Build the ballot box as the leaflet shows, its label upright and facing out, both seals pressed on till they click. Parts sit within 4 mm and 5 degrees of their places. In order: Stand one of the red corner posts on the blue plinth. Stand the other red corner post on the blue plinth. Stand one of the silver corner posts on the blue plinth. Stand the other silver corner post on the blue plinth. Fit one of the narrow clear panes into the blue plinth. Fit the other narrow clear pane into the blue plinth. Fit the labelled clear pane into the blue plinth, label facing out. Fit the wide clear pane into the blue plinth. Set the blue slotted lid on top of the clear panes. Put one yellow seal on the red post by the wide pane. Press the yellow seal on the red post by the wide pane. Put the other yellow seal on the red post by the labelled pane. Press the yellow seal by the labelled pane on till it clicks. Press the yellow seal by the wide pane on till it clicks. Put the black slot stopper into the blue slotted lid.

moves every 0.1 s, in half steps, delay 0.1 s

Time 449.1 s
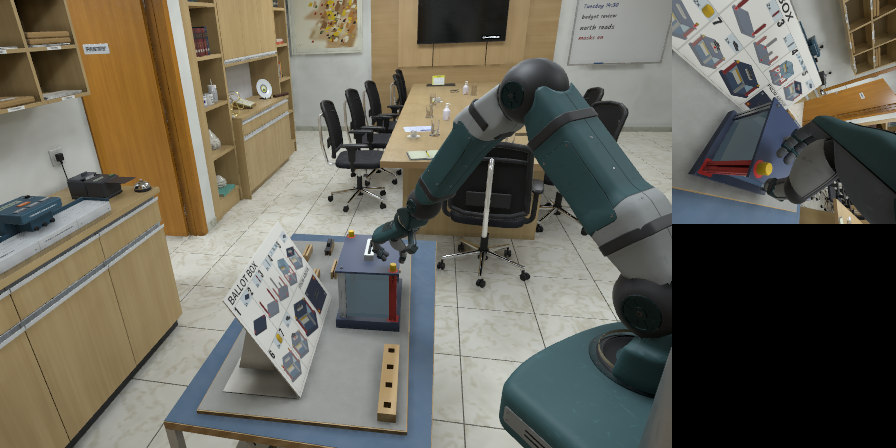C524 R535641509523591534415502553033t515523624i521570625m504571625e578526427

R502528501
R502532501
R500528500
R501516498
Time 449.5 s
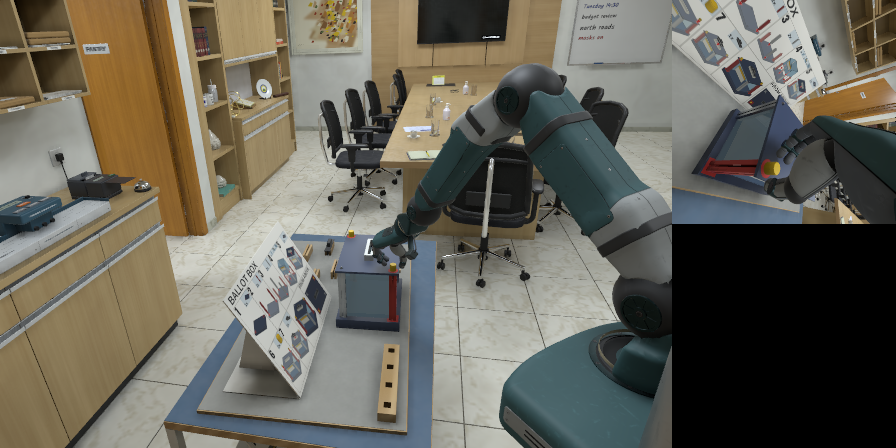C524 R535646510524591533415503553033t515523624i521570625m504571625e577529429

hold
hold
Ri501501500
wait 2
Rt500505500i500497501m500495500
hold
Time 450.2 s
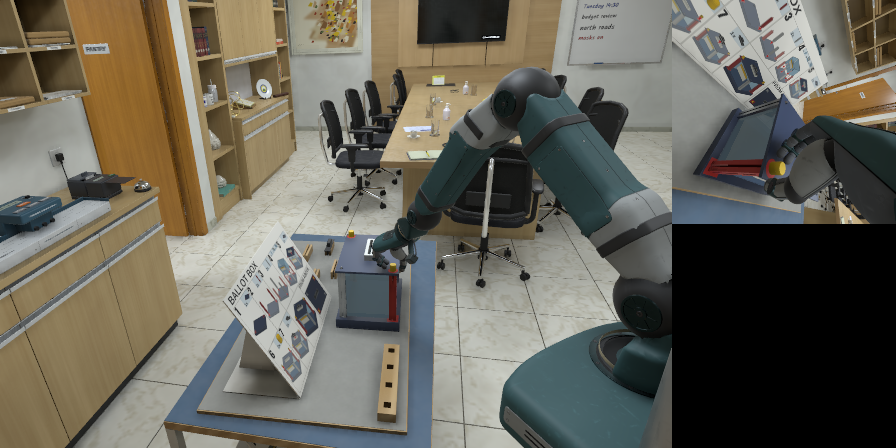C524 R535647510523591534415502553033t515523624i521571625m504571625e576530430

Rt500505500i500496500m500495500
Rt500504500i501493500m500494500
Rt500504500m500495500
R503504500t500504500i500494500m500494500
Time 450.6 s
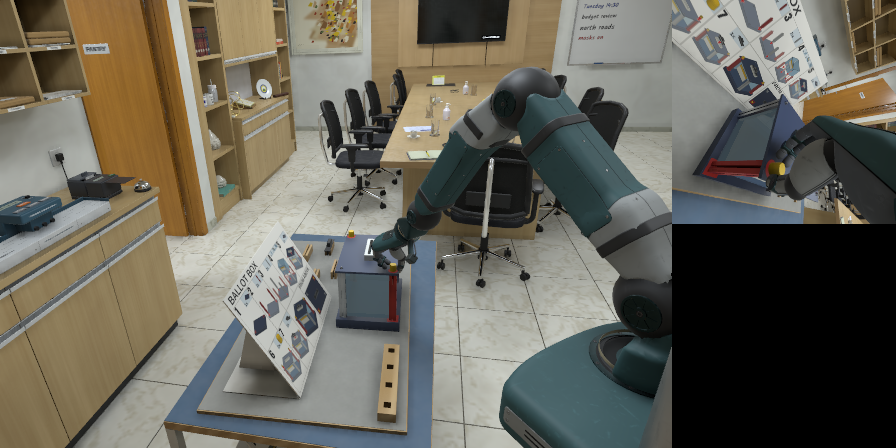C524 R535647510523591534415502553022t515529624i521567626m504564626e576530430

R503506500498500499500t500504500i500493499m500494500
Rt500504500i500493499m500494500
R503504500t500499500i500494500m500499500
Ri500495500m500500499
